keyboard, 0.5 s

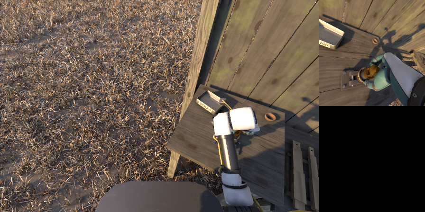R 364 597 328, -1 100 0, 89 1 46, 45, tips 15 17 124, 24 77 125, 6 77 125, -10 40 66, -21 39 60. Base. Camera 738, 0 78 63, 100 0 0

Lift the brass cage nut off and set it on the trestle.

> w2 e27
